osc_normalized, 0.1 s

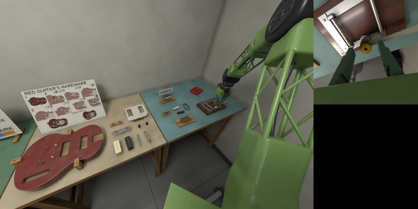R 826 45 80, 0 0 -100, 62 -78 0, 52. Base. Camera 17 230 635, 69 31 -65, 41 -91 0

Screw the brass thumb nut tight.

[0.000, 0.001, 0.061, 0.000, 0.000, 0.000, -0.01, 0.000, 0.000, 0.000]
